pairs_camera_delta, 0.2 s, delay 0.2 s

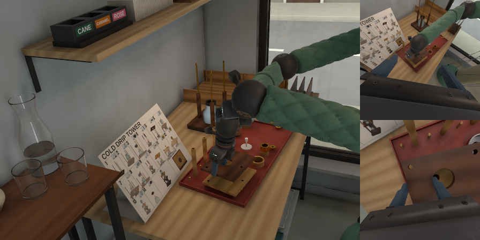R 150 186 1348, -9 80 59, 60 -43 68, 61. L 171 -11 1013, 4 19 98, 100 -9 -2, 110. Camera 927, -9 -87 -49

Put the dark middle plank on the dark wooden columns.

R: position x=+36 y=-98 z=+8 rotation rx=+0.1 ry=+0.3 rz=-0.3 grip=-19 | L: position x=+0 y=-1 z=+0 rotation rx=-0.1 ry=+0.0 rz=+0.0
